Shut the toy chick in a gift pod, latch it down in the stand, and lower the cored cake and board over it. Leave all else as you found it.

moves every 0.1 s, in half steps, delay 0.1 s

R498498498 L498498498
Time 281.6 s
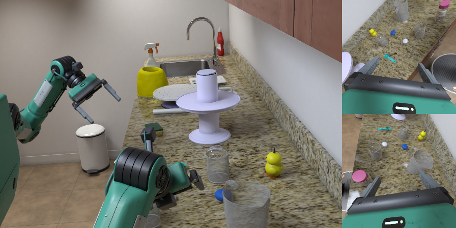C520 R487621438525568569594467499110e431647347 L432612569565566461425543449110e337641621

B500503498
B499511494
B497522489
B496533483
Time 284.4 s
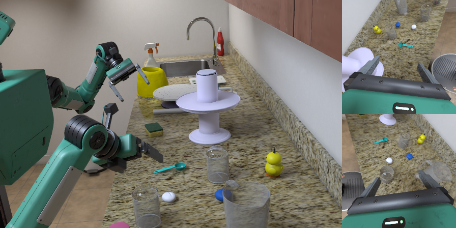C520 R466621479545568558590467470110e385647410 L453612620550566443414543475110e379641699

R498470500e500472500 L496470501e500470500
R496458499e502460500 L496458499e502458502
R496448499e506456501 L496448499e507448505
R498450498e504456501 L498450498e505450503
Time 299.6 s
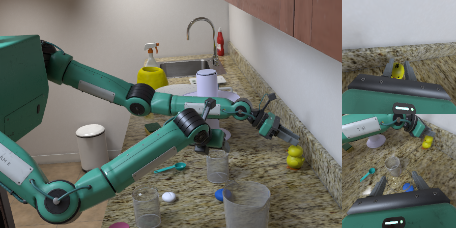C520 R518635525534564569590500456074e416628455 L593650560581550470466499406030e458613600

hold
hold
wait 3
L490494502
hold
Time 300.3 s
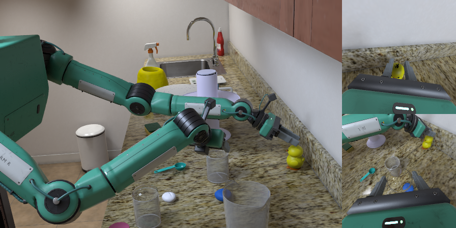C520 R518635525534564569590500456074e416628455 L593650560581550470466499406030e458613600

hold
hold
hold
L494496499500500500470
hold
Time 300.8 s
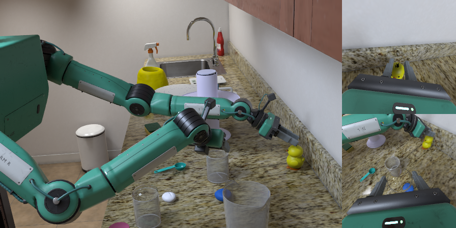C520 R518635525534564569590500456074e416628455 L593650561581550470466499406030e457614600

hold
hold
hold
hold
L493486504
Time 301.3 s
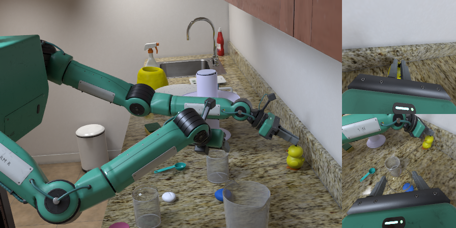C520 R518635525534564569590500456074e416628455 L593650561581550470466499406010e457614600

L488474509
L479456515500504500500
L467442520500508500500
L446432514498514500500e478538548
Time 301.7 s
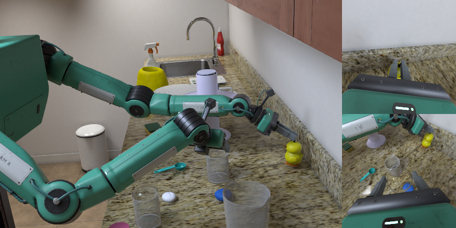C520 R518635525534564569590500456074e416628455 L591645562581550469465499406010e456617605

L424430507498522500500e471544554
L409438496500526500500
L400448485500528500500
L397460478500528500500
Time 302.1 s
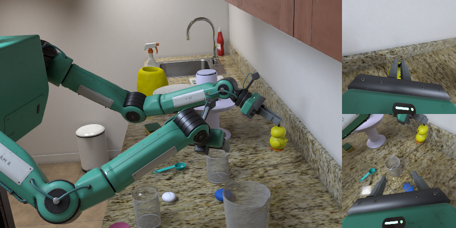C520 R518635525534564569590500456074e416628455 L576631564576550458452499412010e449627618

L396468474500528500500
L393474471500528500500
L389478470500528500500
L389482470498528500500e467526528
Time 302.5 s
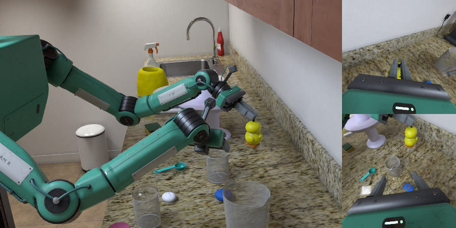C520 R518635525534564569590500456074e416628455 L554624559566550444435499424010e442634629

L393486471498526500500
L406492474500522500500
L422498481500518500500
L446502489
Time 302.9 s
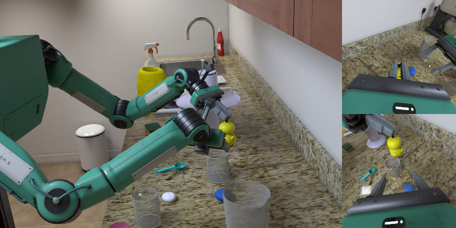C520 R518635525534564569590500456074e416628455 L529621553554550432422500438010e433640638

L466502495500504500500
L484500500
hold
hold
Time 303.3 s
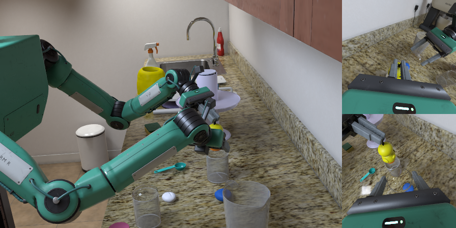C520 R518635525534564569590500456074e416628455 L523621553551550430420499441010e431641639

hold
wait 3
L500498498
L502500498
hold
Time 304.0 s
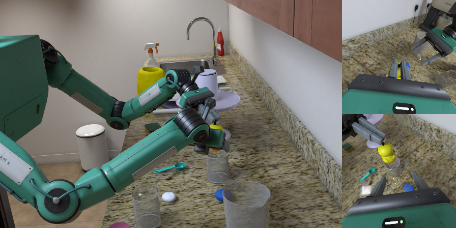C520 R518635525534564569590500456074e416628455 L523622553551550430420499441010e431641639

hold
hold
L500506500
L502516502
